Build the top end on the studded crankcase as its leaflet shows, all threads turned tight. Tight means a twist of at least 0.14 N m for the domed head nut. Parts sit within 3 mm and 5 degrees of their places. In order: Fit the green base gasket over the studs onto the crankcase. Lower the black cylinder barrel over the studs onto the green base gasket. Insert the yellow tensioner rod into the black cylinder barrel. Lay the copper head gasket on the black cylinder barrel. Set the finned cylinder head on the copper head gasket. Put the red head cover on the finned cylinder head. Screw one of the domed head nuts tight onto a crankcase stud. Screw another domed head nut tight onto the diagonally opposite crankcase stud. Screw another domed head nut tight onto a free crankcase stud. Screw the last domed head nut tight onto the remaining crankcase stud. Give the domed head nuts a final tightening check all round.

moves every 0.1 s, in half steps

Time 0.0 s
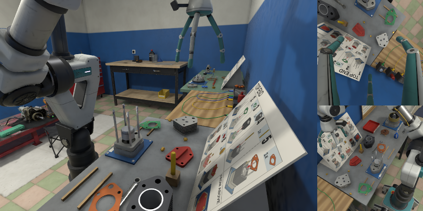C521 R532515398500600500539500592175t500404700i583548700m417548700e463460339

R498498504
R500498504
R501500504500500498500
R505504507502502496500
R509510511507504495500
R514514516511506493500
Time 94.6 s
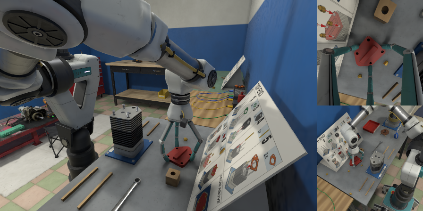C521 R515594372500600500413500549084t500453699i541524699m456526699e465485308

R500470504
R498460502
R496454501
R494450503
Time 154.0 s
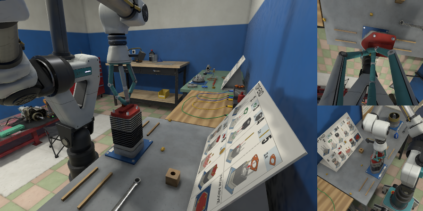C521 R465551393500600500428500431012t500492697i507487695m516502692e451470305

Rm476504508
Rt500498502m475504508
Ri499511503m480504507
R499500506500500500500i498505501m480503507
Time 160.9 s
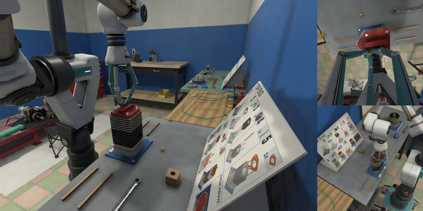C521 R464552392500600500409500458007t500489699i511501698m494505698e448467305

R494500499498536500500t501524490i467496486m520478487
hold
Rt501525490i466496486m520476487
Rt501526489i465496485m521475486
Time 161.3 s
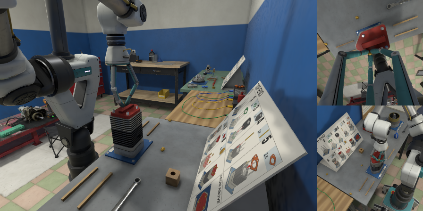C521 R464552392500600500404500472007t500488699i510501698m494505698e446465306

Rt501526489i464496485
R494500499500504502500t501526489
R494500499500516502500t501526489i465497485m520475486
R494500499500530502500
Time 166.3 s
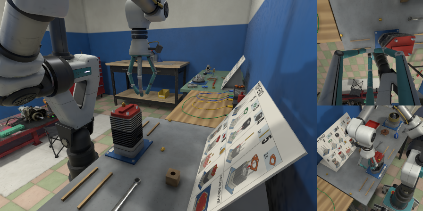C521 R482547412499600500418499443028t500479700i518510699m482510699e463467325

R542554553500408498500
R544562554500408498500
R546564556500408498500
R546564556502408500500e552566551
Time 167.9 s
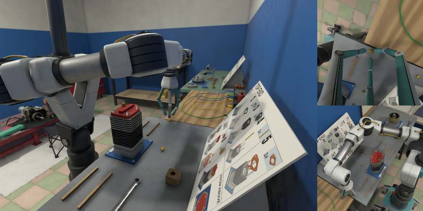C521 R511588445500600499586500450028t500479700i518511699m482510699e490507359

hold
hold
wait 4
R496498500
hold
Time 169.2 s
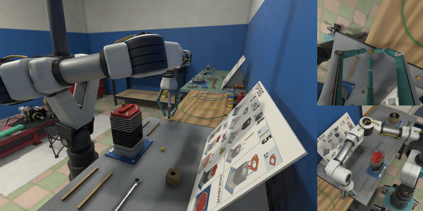C521 R510588445500600500587500451028t500479700i518511699m482510699e490508359

R490528503500492500500
R494526503
R496522501
R498514502
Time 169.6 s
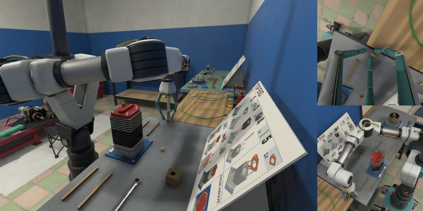C521 R509594446500600500589500455028t500479700i518511699m482510699e491510359

hold
hold
Rt500505500i496497500m504498500
Ri492495500
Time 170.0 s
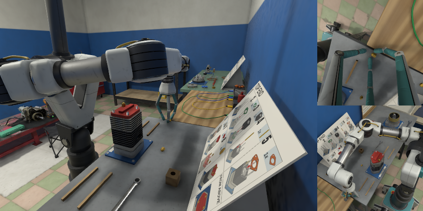C521 R508595446500600500589500455025t500481699i517510699m484509699e491511359

R500502500500500500500i497498500
Rt500505500i501501500m504498500
Rt500505500
Rm503498500
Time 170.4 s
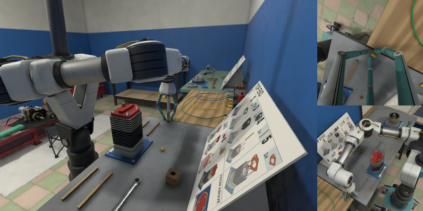C521 R508595446500600500590500455018t500487699i517509700m488508699e491511359

Ri495498499
Rt500503499i492496498m504497499
hold
hold
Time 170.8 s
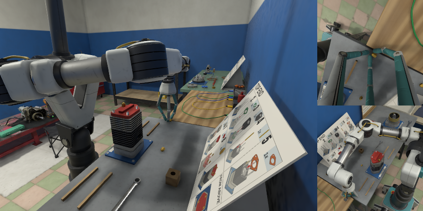C521 R509595446500600500590500455012t500490699i516508699m491505698e491511359

hold
hold
R496488500
R498476500
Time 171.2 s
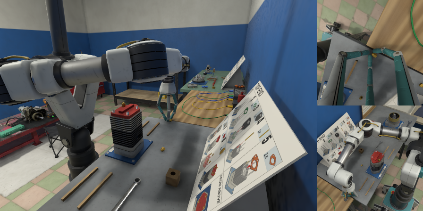C521 R509595446500600500590500455010t500491698i515507699m492504698e491511359

R498464498t500501500i493497499m501499500e496476498
R503462494500502500500t500502500m502499500
R505468489501510504500t500498501i502501501m498502501
R510476481503522506500t500497501i501501501
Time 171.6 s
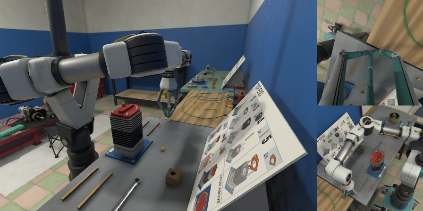C521 R510588444499600501588502452006t500491699i509505698m492505699e490507358

R518484468508540513500m497502501
R520490468508544513500i500500501
R515496478
R503498492502512502500
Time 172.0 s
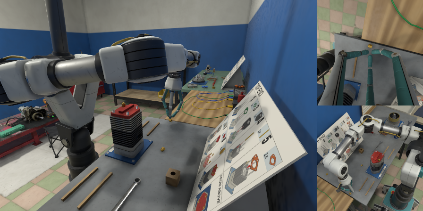C521 R512587440493600506575509435010t500489699i510506700m490506699e490509351

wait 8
R498498504
hold
hold
hold
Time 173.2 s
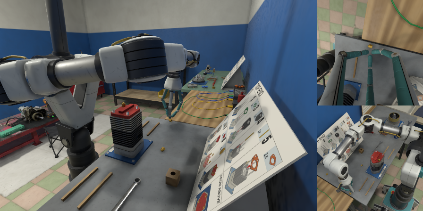C521 R512587440493600506575509434009t500489699i510506700m490506699e490509351

R497500512497486496500t500497500i503501500m497501500
R493502523493472491500t500491500i507504500m492504500
R490502531491462489500i507504500
R490502529493464489500t500494500i505503500
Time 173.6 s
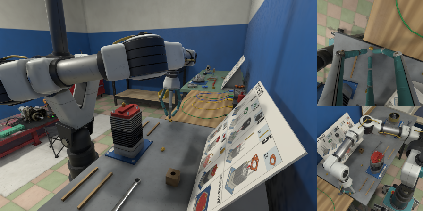C521 R511587443497600502584504445023t500481699i516509700m484509699e490507356

R494500517495476491500
R497498508499488496500
hold
hold
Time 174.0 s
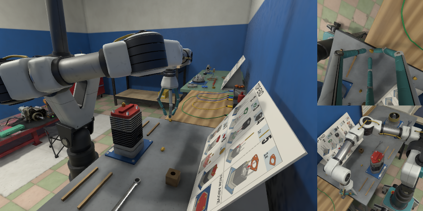C521 R511587445500600500589500455027t500479699i517510700m483510699e490506359

hold
hold
hold
R496512503
R495524505
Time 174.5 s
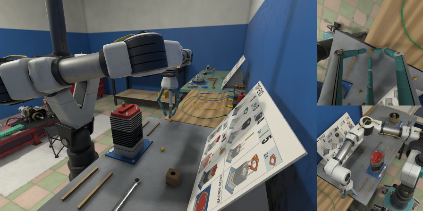C521 R511588445500600500589500455027t500479699i517510700m483510699e490507359

R495530505
R498528504
R498524502
R496520501
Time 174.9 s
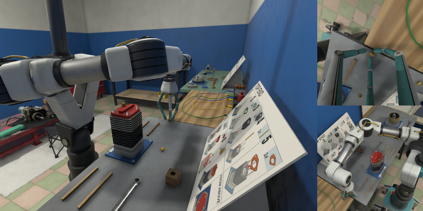C521 R511593445500600500589500455027t500479699i517510700m483510699e490510359

R498514502
R498506502
hold
hold
Rt500504500i496498500m504498500
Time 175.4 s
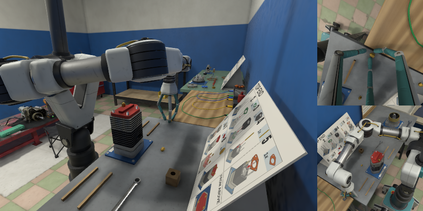C521 R510595445500600500589500455027t500480699i517510699m482510699e491510359

hold
Rt500504500
Rt500504500i496498500m503498500
Rt500504500i501500500m503498500
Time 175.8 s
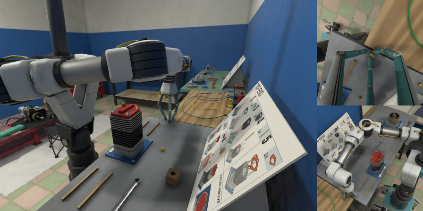C521 R510595446500600500589500455018t500485699i514508700m487508699e491510359

Rt500504500m503498500
Rt500501500i497498499m501499500
Rt500502499i494497498m504498499
hold
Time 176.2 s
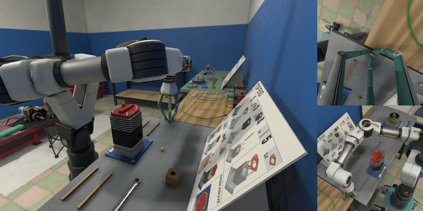C521 R511595445500600500589500455014t500488699i514507699m488506699e491511359

Rt500502499i493497498m504498499
hold
Rt500501500
hold
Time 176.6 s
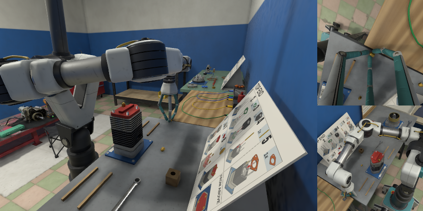C521 R511595446500600500589500455013t500489698i514506699m489506699e491511359

hold
R498488500
R498474500
R500464498m504499499
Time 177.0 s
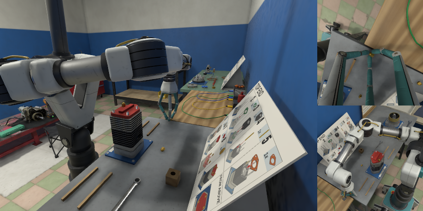C521 R511592445500600500589500455011t500490698i511505698m488505699e490510359

R500462496500502500500i496499499
R505468491502512502500
R510476483503524506500
R518484468509540511500
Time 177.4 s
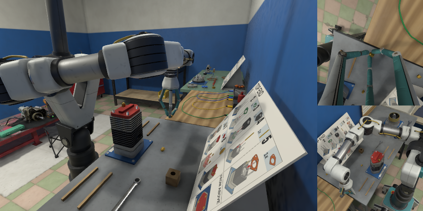C521 R512587443498600502584503446011t500490698i511505698m488505699e490507357

R523490457512556516500
R529492445516566518500
R529492441518570518500
R530492439520570515500
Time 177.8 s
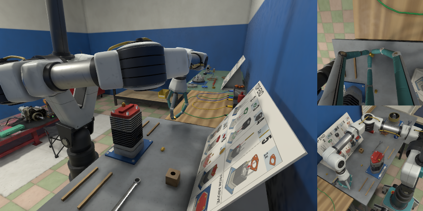C521 R517586434490598515555518418011t500490698i511505698m488505699e489511344

R528492439523570511500
R528492439523572509500e467520393
R525494441523570507500e461518394
R523496446526570505500e454518398
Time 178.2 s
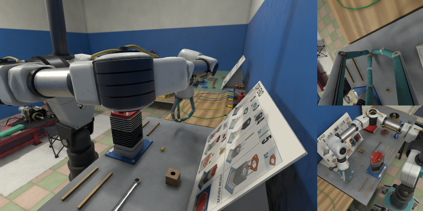C521 R522585424496594533513533407011t500490698i511505698m488505699e483515325

R518498452528566501500
R511508459542546499500
R506520466557524497500
R503530472569508494500
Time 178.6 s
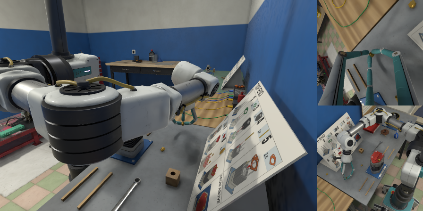C521 R525586418507581558489559420011t500490698i511505698m488505699e472525305

R501532478574502491500
R498532484572500489500
R497532488564502490500
R501528494545502493500
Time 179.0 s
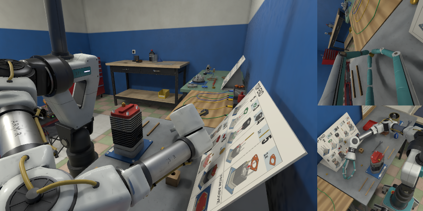C521 R526590416512549586493587452011t500490698i511505698m488505699e454557294

R500524498525502495500
R500518502510500497500
R498518504
R498512504
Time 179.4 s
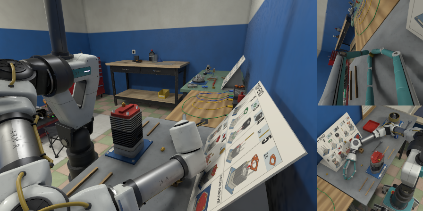C521 R526593416512542590494591458011t500490698i511505698m488505699e448567295

R500504504
hold
hold
Rm504500499
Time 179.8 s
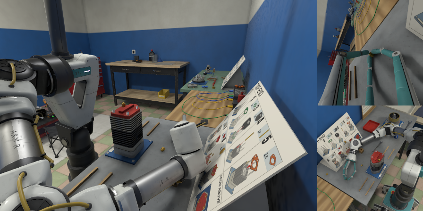C521 R526593416512542590494591458011t500490698i511505698m488505699e448567295

Rt500496501i500502500m500502500
Rt500492501i504504501m496504500
Rt500491501i506505501m494505501
Ri506504501
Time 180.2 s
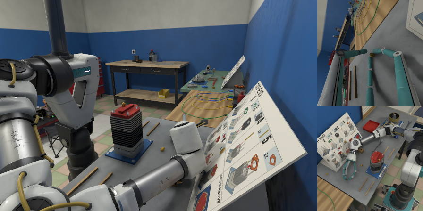C521 R526593416512542590494591458021t500482699i515508699m485508699e448567295

hold
Rt500499500m498502500
Rm498502500
R500498502i501502500
R500496502m498503500
R500492504494500501500
R499488508477500503500i501502501m499502501
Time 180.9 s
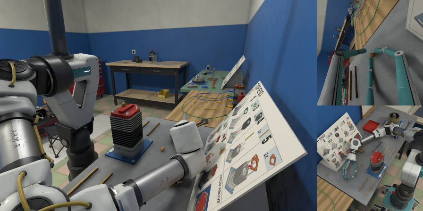C521 R526593416512542590494591458028t500480699i518510699m482510699e448566295

R499482512459500505500m500502501
R500480514445500507500i500499500m501500500
R500482514439500509500m501499500e593346530
R500486516435500508500
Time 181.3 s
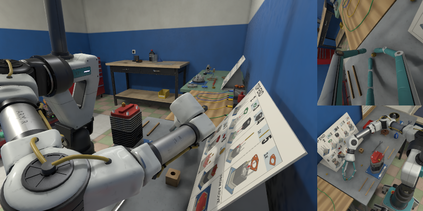C521 R526592417510568573491574433029t500480699i518510700m482512700e462545297

R500490514435500508500
R501494512435500508500
R501500510434500510500
R501504510434500510500
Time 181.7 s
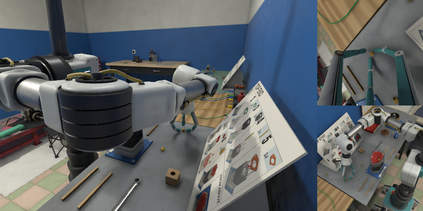C521 R526593417505591540488541409029t500480699i518510700m482511700e477520312

R501504512437500508500
R501504510441500507500
R501504508453500504500
R499502506473500503500
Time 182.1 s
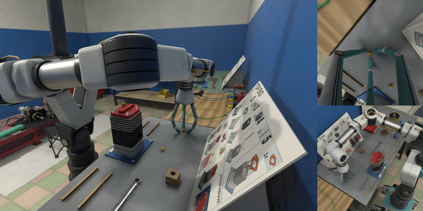C521 R526594416501600508487508401029t500480699i518510700m482511700e486508335

hold
R498498500498500500500
hold
hold
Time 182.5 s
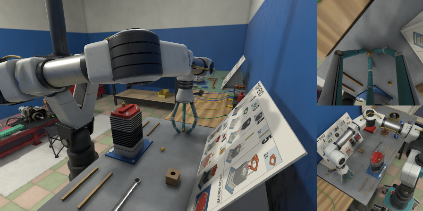C521 R526595416500600500487500401028t500480699i518510699m482511700e487506337

hold
hold
R497500506500548500500t500504500i496498500m504497500
R497500508500588500500t500505500m505497500
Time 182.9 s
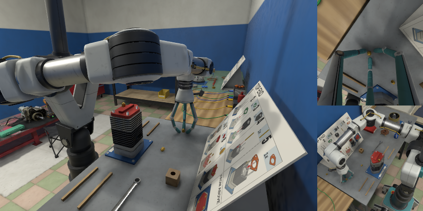C521 R526595416500600500479500402027t500480699i518510699m483510700e487506338

R497500508500578500500i496498500m505497500
R499500506500540500500t500505500i496498500m505497500
Rt500505500i496498500m504497500
Rt500505500i496498500m504497500
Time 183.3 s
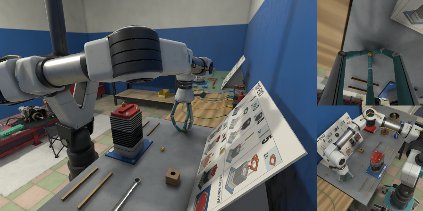C521 R526595417500600500447500415013t500487699i512507699m489506700e487505338

Rt500504500i496498500m503498500
Rt500501499i498499499m502498499
Rt500505498i493496497m507495497
R500498502t500508496i489494495m511493495
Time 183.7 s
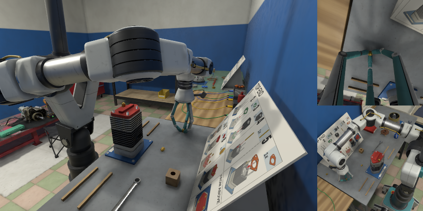C521 R526595417500600500447500415009t500489699i510506699m491505699e487505339

R498484502t500508497i490494496m510494496
R498468502e494478497
R496456500
R492454497498498500500
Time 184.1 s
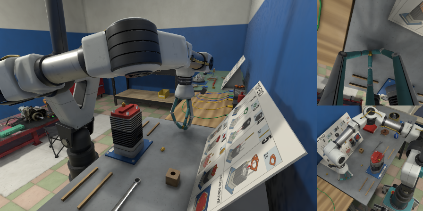C521 R525589417500600500447500415008t500490698i510506699m491505699e486502338

R485454492500480500500
R478452483500458500500
R465440474500434500500
R452428464498418500500
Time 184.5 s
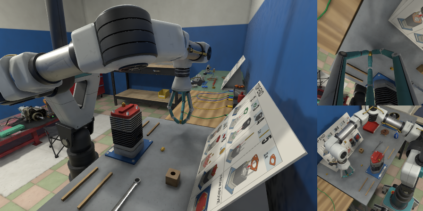C521 R522581414500600500467500406008t500490698i510506699m491505699e483498334

R445418459498408500500
R443418457500404502500
R445420457500404502500
R447422457500404502500
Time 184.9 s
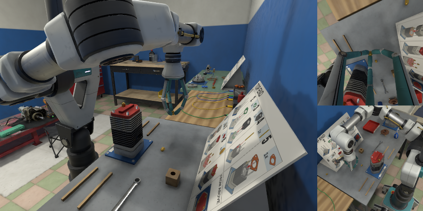C521 R511565404500600500533500406008t500490698i510506699m491505699e478493323

R445420459498404502500e468480452
R443420457498406502500e465480453
R441420456498406500500m511495496e464484451
R439424454500406502500e465492453
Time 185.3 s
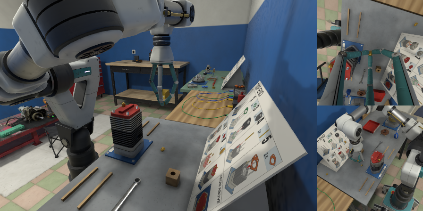C521 R500551396501600500581500441008t500490698i510506699m491506699e471490314

R436436450500404502500
R430454447498404502500
R422476442498404500500e449506435
R421488438498404500500e440504430
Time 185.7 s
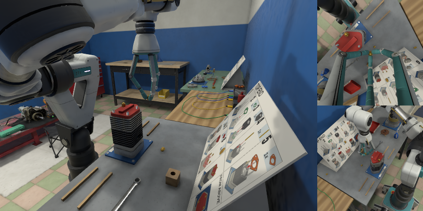C521 R487543385501600500600499498008t500490698i510506699m491506699e464490304

R417494435498404502500e440516428
R419498438498408502500e434512431
R435506452500426502500e442512447
R456508468500448502500e457512458
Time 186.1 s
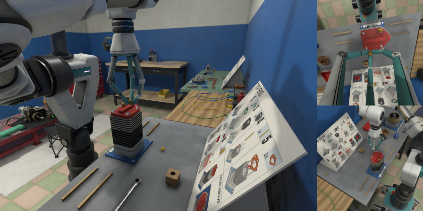C521 R475543375501600500589499545008t500490698i510506699m491506699e452491292

R477508487500472502500
R492504497t500506499m510493496
R498500502498498502500
hold
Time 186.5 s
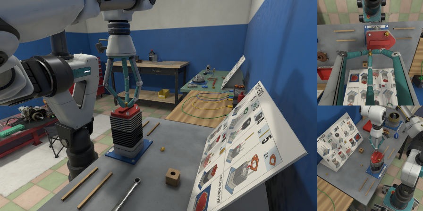C521 R472545373500600500583500556008t500489699i510505699m491505699e450493290

hold
R500498504
hold
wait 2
R498508504
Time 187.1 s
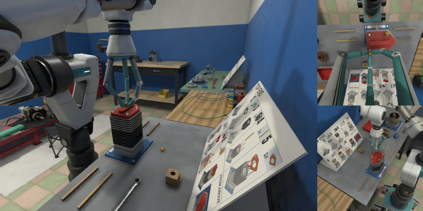C521 R472544373500600500583500556008t500489699i510505699m491505699e450492290

R498518504
R498522502
R498518502
R498514502
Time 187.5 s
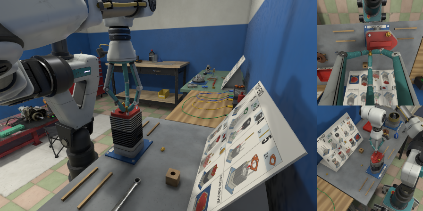C521 R472548373500600500583500556008t500489699i510505699m491505699e451494290

R500510504
R500510504
R500510504
Rt500508497i491495497m509496497
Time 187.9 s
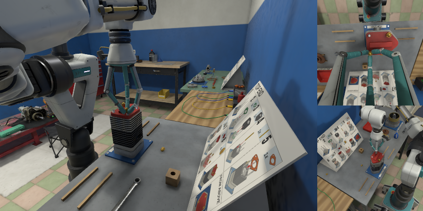C521 R472550373500600500583500556008t500489699i511505699m492504698e451496289

R500506502
hold
hold
R500500502
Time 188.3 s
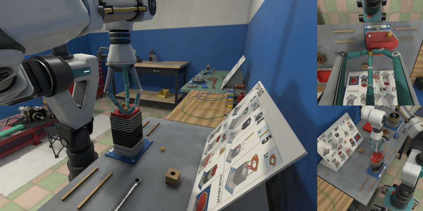C521 R472550373500600500583500556008t500489699i511505699m492505699e451496289

R500498502
R502496502
R502494502i489495496m508494497
hold
